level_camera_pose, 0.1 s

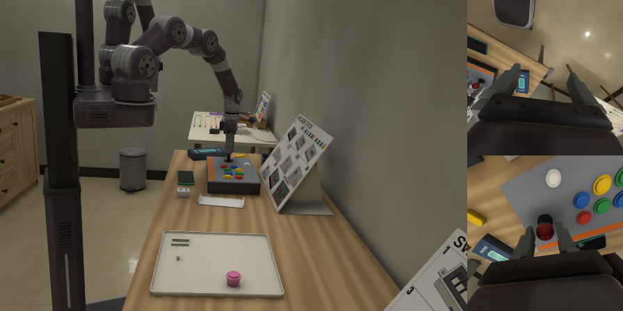R 13 415 1497, 0 100 0, -10 0 -99, 43. L -354 211 1698, 0 100 0, -41 0 91, 94. Base. Camera 1380, 2 28 96, 100 -7 0
R503604624500600500490500401043 L412553674500600500459500591094 B500500500

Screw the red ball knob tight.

R503604624500600500534500406043
